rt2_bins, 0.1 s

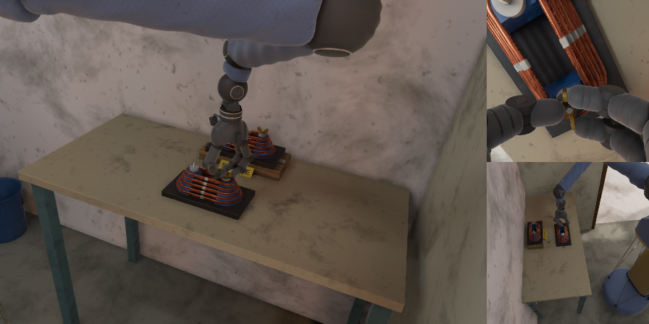R 513 -642 94, 0 0 -100, 63 -78 0, 4, tips 0 -15 158, 15 8 159, -15 16 161. Base. Camera -435 -689 702, 86 0 -51, 5 -99 9

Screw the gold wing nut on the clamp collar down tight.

0 128 128 128 127 128 127 255 128 128 128 128 128 128 128 128 128 128 128 128
